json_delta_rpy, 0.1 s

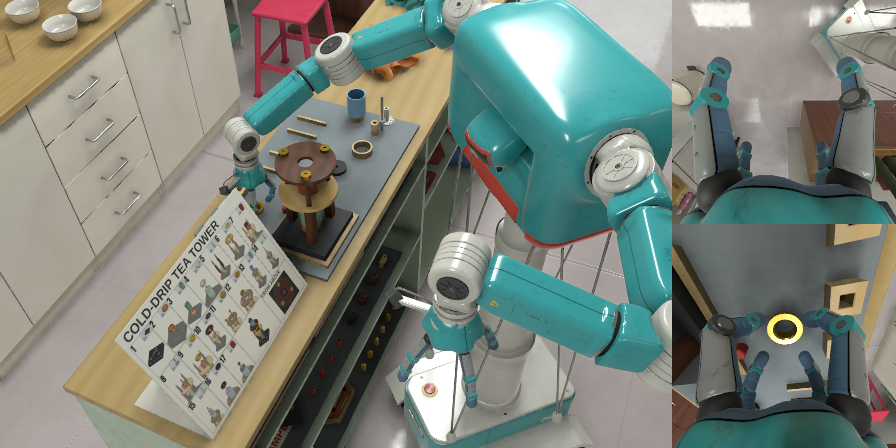R 539 -400 854, 0 0 -100, -17 -99 0, 56, tips 0 -35 123, 35 0 123, 0 35 123, -35 0 123. L 405 398 1213, 0 0 -100, 0 -100 0, 126, tips 0 73 123, 73 0 123, 0 -73 123, -73 0 123. Base. Camera 710 884 2118, -20 -65 -73, -94 34 -5

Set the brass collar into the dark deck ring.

{"right": {"position": {"x": 0.3, "y": -0.5, "z": -3.3}}}
